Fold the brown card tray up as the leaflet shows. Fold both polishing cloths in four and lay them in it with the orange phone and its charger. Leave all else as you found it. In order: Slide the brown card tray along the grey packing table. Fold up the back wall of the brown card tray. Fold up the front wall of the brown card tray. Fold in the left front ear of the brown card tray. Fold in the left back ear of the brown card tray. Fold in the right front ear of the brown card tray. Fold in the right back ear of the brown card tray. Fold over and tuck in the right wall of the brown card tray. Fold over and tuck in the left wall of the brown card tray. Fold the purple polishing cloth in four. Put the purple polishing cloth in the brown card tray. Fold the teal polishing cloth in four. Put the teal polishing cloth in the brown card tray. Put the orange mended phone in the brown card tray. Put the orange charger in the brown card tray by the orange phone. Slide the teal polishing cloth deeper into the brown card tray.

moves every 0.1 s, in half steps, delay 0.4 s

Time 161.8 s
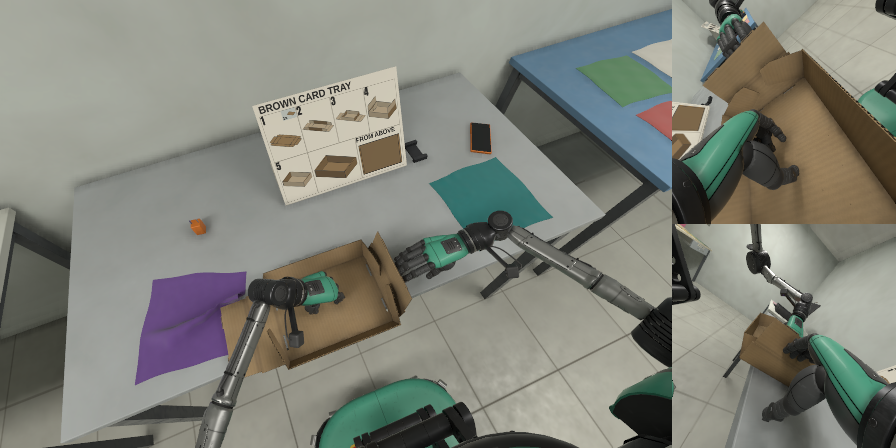C559 R541681326450585483420447473089t515495624i521599626m504598625r488600621l472600604e634635282 L485693314499600501409500460027t516482624i515425625m506456573r490460564l479461558e442641227

R478500501t500499500i500499499
R478498501499500497500t500499500i500499499l500499501
R478498501500500496500t500500499l500501500e494496511
R482498502i500501500
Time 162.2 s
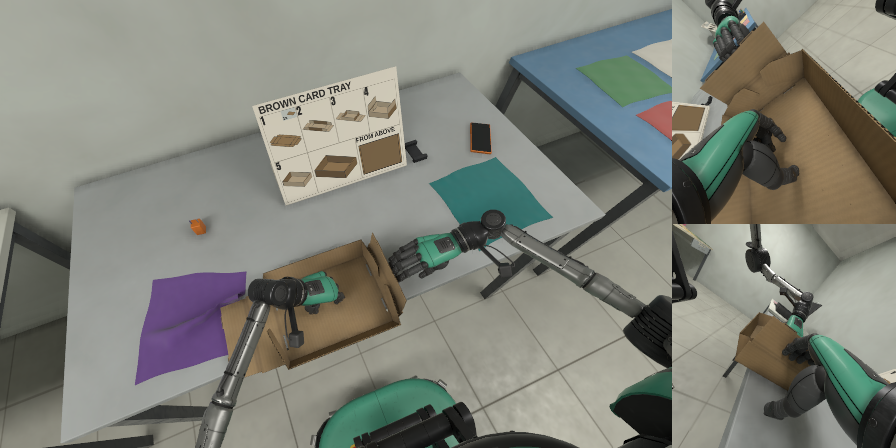C559 R537680326451586484419448472080t515500624i521595626m504594625r488595621l472596606e632636284 L485693314499600501409500460027t516482624i515425625m506456573r490460564l479461558e442641227

R490500503
Rm499501500
R497502501i500503500m499502500
Rm500501500
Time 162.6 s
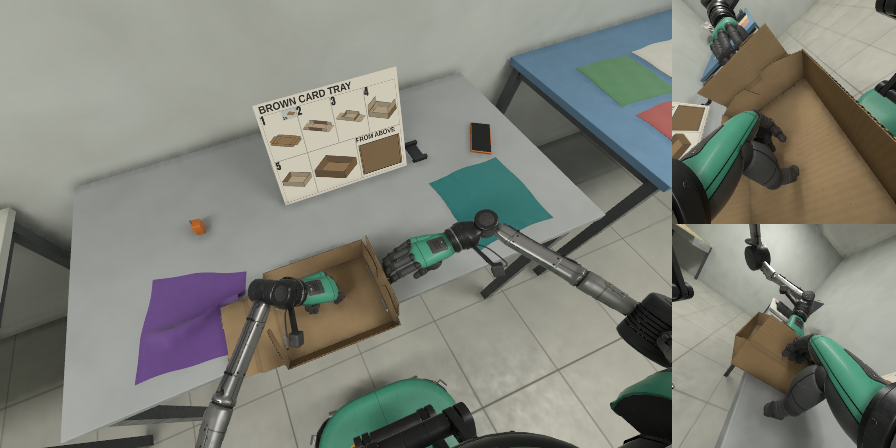C559 R534680326453586483418450472079t515499624i521593625m504594625r488595621l472594607e631635286 L485693314499600501409500460027t516482624i515425625m506456573r490460564l479461558e442641227

R496500500t500505501i500497500m500496500r500495500l500497501
R495496502t500511501i500496500m500497500
R495494502499500502500t501524500i500489500m500494500
R495492502499500504500t502536495i499483499m500491499
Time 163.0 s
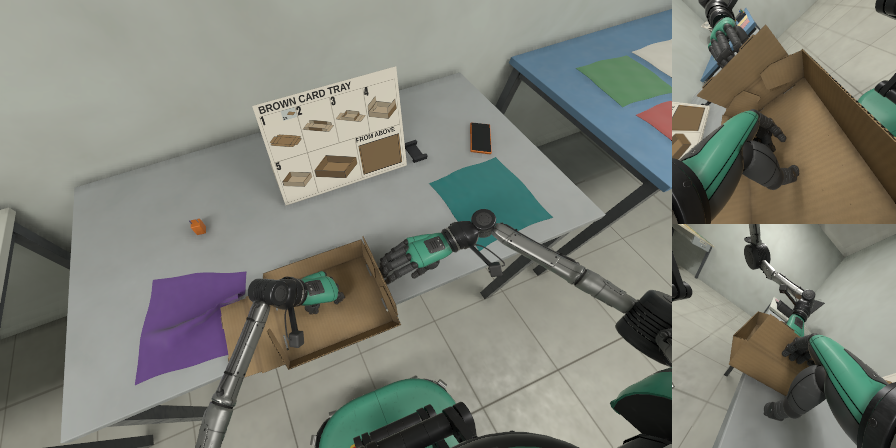C559 R533679326453586484418450472080t515499624i521593626m504594625r488595621l472594607e631636286 L485693314499600501409500460027t516482624i515425625m506456573r490460564l479461558e442641227

R495492502t500494500i500501500m501500500
R495490502499500502500m500503500
R493492502499500502500t499482501i500505500m500500501r500495500l499500500
R491496501499500502500
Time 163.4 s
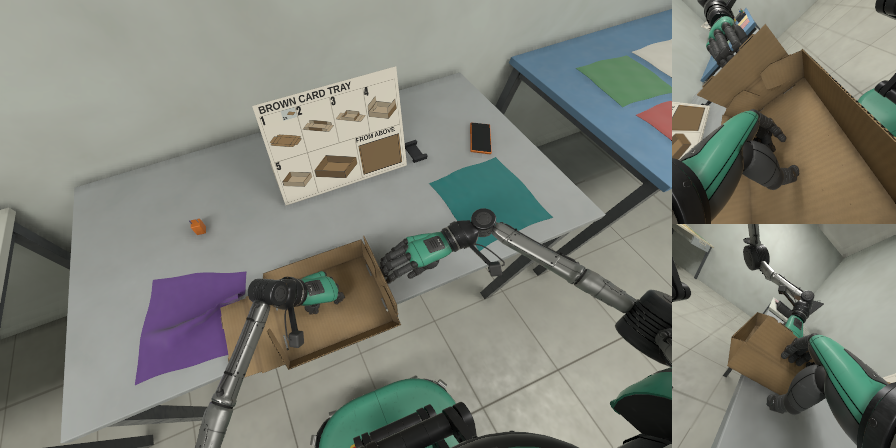C559 R532678326451586483419448472047t516522624i521582626m504586625r488590621l473589609e630636285 L485693314499600501409500460027t516482624i515425625m506456573r490460564l479461558e442641227

R487498500499500502500
R487500500499500502500l500501499
R487500500
R487500500
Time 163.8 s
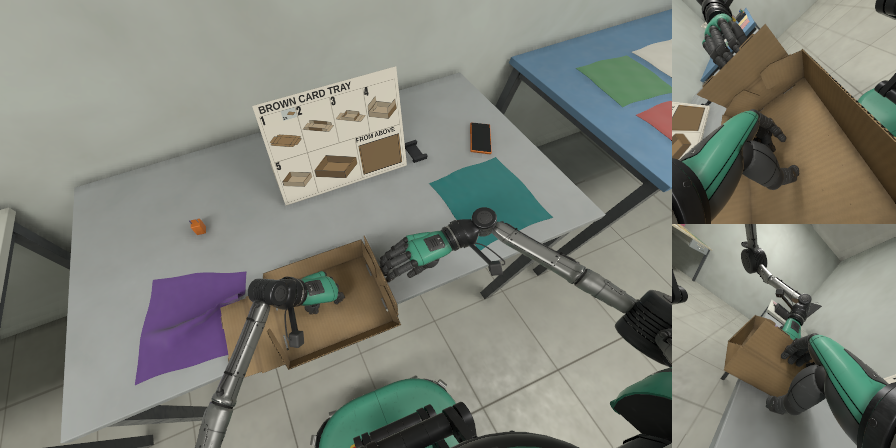C559 R531676326450585483420447472060t515509624i521584625m504584626r488586621l472587610e630636286 L485693314499600501409500460027t516482624i515425625m506456573r490460564l479461558e442641227

R485500499499500502500t500505500i500496500m500497500r500495500l499501499
R486500497t500509500i500496500m500497499l499497499
R486502497499500504500t501522497i500490499m500494498
R486506497t502531493i500485498m500491498
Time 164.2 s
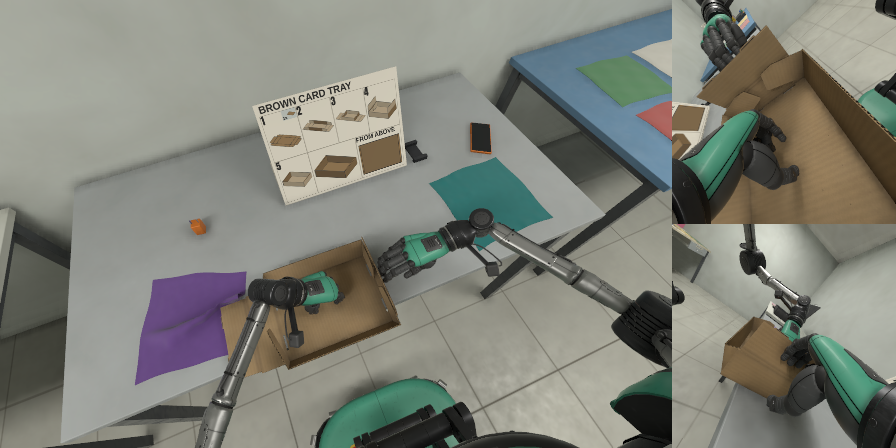C559 R529676325449584483420446473058t515510624i521583625m504582626r488585621l473584610e629636286 L485693314499600501409500460027t516482624i515425625m506456573r490460564l479461558e442641227

R486506497497500503500t499495500i500502500m500502501l500501499
R485506499
R485506499499500502500t499484504i500505501m500502502r499494500l500496500
R485506499r499495500
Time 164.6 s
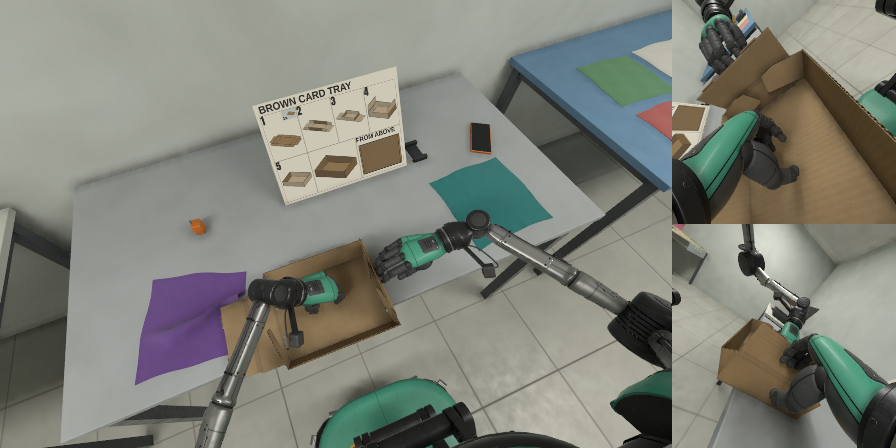C559 R527676324447583482422444473022t517535621i521569624m504574624r488580621l472581610e628638285 L485693314499600501409500460027t516482624i515425625m506456573r490460564l479461558e442641227

R485506499r500496500
R487510500500500500500t500501500m500500501
R487510500i501502501
R488512498498502499500
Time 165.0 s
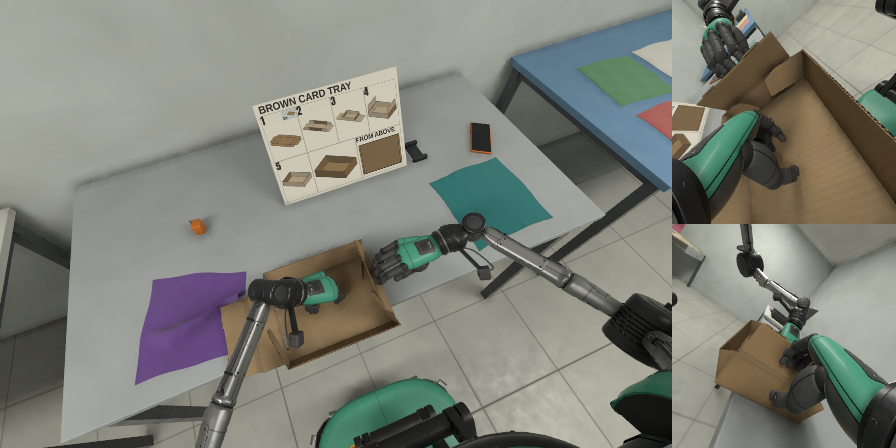C559 R525677324445582481423442473042t515518624i521574625m504575625r487576621l472579609e626639285 L485693314499600501409500460027t516482624i515425625m506456573r490460564l479461558e442641227

R486512497
R486512497500500500500i500502501
R488512498
hold
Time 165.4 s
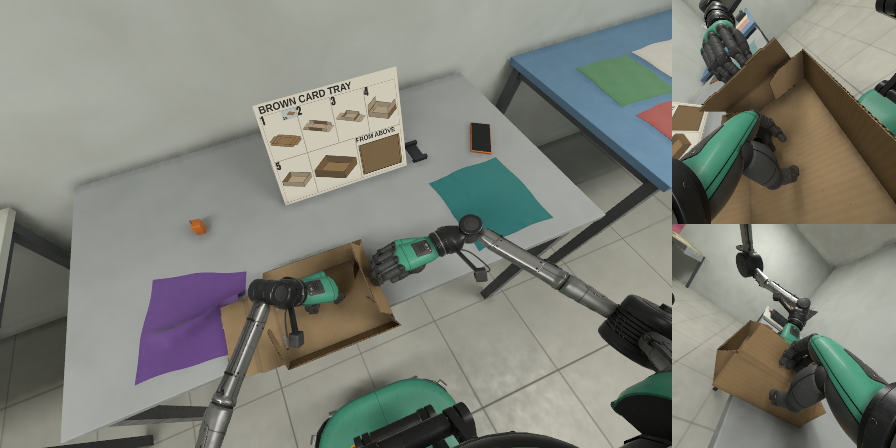C559 R523677323445581481423442474041t515519624i521574625m504575626r488575621l472578609e625640285 L485693314499600501409500460027t515482624i515425625m506456573r490460564l479461558e442641227

Ri500502500m500500499
R496506500
hold
R499504502t500496500i500506500m500504500r500504500l500504500
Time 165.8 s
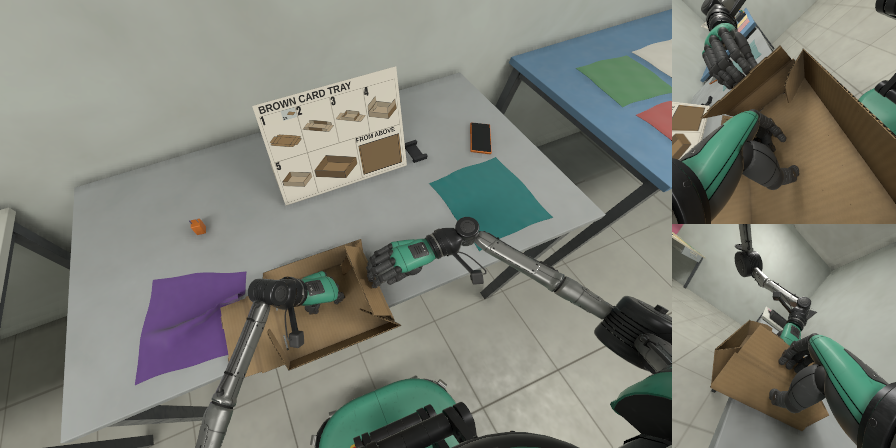C559 R521678323444581481424441474042t515519624i521575626m504575626r488575621l472578609e624641285 L485693314499600501409500460027t515482624i515425625m506456573r490460564l479461558e442641227

R505502504t500495500i500508500m500505500r500506500l500505500
R511500506t500495500i500509500r500505500
R512498507i500508500
R512496507501500498500i500507500m500501500
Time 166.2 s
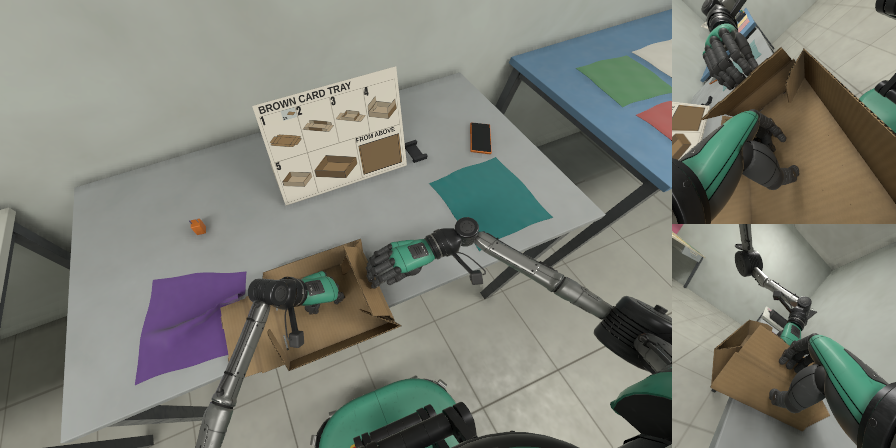C559 R522678323444581481424441474043t515518624i521575625m504576625r488576621l472578610e624641285 L485693314499600501409500460027t515482624i515425625m506456573r490460564l479461558e442641227

R512494507i500506500
R512494509
R514496509499500497500
R514496509t500498500i500505500m500502500r500502500l500502500e513486505
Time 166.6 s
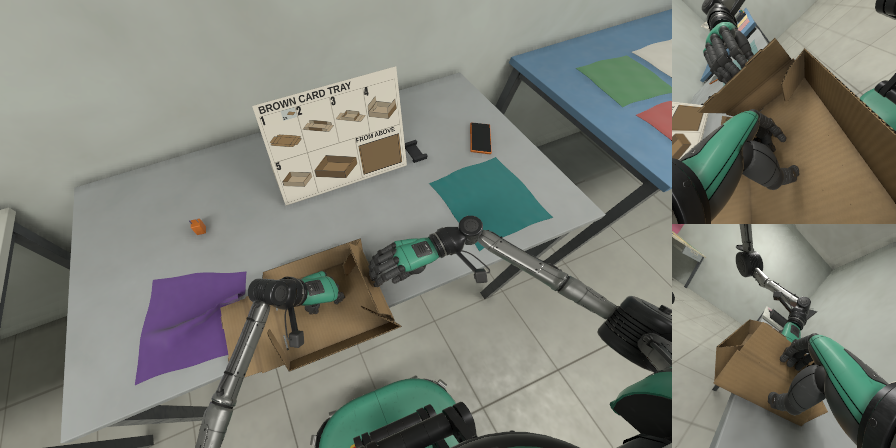C559 R524678323444581481423441474052t515513624i521581625m504580625r488581621l472582610e626640284 L485693314499600501409500460027t515482624i515425625m506456573r490460564l479461558e442641227

R512492507i499504500e513486505
R511488506i499503500
R512486507i500501500
R509488505
